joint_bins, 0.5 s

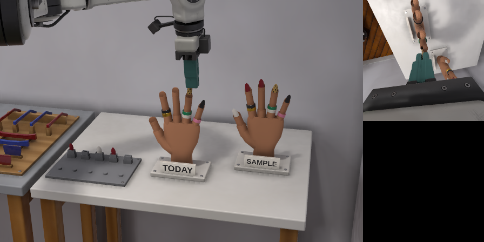R joints -27 80 87 73 -77 -86 40, 900 -133 237, 8 -4 -100, 99 7 8, 2. Torso joints 519. Base. Camera -385 -508 711, 88 27 -39, 30 -95 0

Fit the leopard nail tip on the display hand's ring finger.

128 126 133 127 128 134 128 1 128 128 128 128
